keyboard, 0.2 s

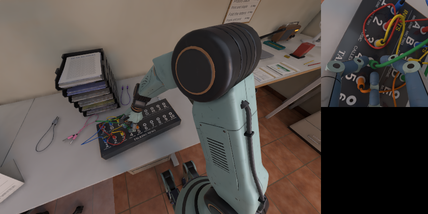R -183 562 293, -41 88 -22, -44 2 90, 28, tips 0 -20 146, 18 10 147, -22 13 148. Base. Camera 1394, 0 79 62, 100 0 0

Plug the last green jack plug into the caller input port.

> r6 s3 i5 l11 x3 middle 2 -1 0
